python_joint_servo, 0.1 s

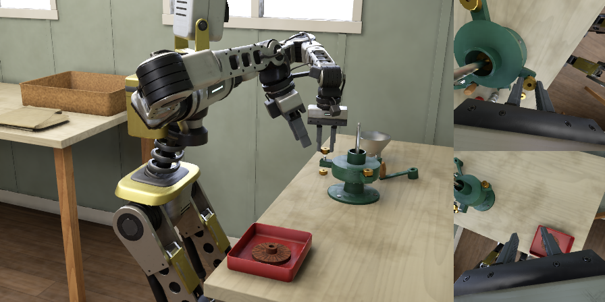R joints 129 55 -104 130 101 -72 -135, 379 -141 1064, 37 21 -91, 50 -86 0, 46. L joints 109 54 -110 121 98 -81 165, 372 203 935, 0 0 -100, -98 -18 0, 25. Torso joints 375. Base. Camera 637 -1287 1425, -34 88 -32, 93 36 0
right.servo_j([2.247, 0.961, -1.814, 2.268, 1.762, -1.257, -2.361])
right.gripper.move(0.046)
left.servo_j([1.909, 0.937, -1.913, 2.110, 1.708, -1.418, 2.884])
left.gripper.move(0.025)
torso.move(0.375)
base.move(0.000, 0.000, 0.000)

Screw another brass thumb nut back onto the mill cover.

right.servo_j([2.245, 0.961, -1.815, 2.269, 1.760, -1.255, -2.360])
left.servo_j([1.911, 0.934, -1.919, 2.105, 1.712, -1.414, 2.880])
left.gripper.move(0.014)
